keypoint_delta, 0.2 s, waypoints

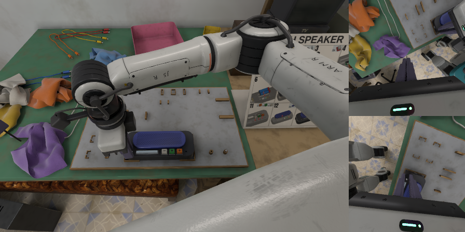R -132 452 203, 0 100 0, -19 0 98, 14. L -358 286 182, 0 100 0, 95 0 -32, 2. Base. Head -21 54. Camera 514, 0 81 59, 100 0 0

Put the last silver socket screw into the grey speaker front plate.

R505495500500500500500500500 L500500500497500502506500500 B500500499 E496498
